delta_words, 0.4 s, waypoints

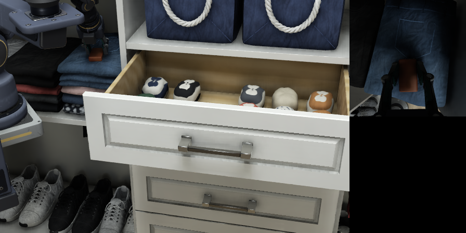R -249 584 1454, 1 84 55, 100 0 -2, 39. Camera 1486, -1 49 87, 100 2 0

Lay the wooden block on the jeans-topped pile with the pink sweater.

R down 12 tipaway 0 close 9
